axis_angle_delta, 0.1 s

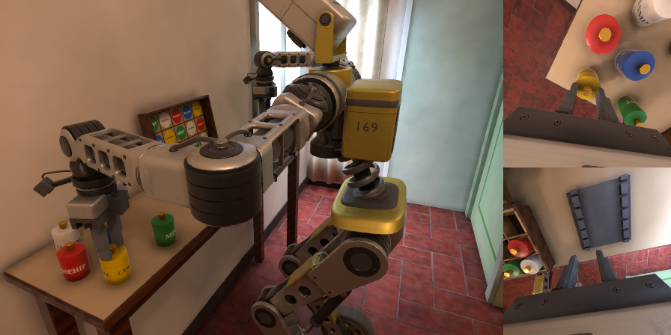R 345 -302 143, 0 0 -100, -1 -100 0, 34. L 329 478 75, 0 0 -100, 33 -95 0, 34. Base. Camera -134 808 436, 41 -83 -39, -90 -43 -3

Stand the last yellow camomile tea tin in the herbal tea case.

left position: 0.0 0.0 0.0; gripper: 0.0
base: 0.0 0.0 0.0
